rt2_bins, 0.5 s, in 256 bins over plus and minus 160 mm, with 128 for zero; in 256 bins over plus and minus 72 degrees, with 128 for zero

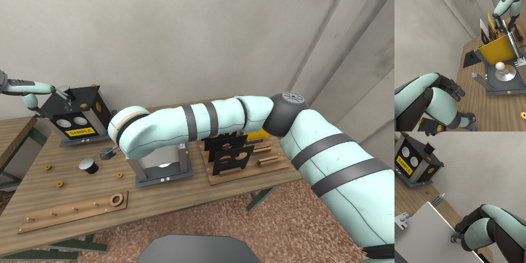R 410 160 1055, 19 4 -98, 94 28 19, 0, tips 13 35 103, 18 43 105, 3 43 105. L 439 426 1122, 0 0 -100, -82 57 0, 34, tips 13 -16 104, 18 -63 106, 3 -62 105. Base. Head 2 42. Camera 129 6 1393, 67 2 -74, 3 -100 0

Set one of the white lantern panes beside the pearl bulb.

0 128 128 75 128 128 128 255 128 128 128 128 128 128 128 128 128 128 128 128 128 128 128 147 128 128 128 128 128 128 128 128 128 128 128 128 128 128
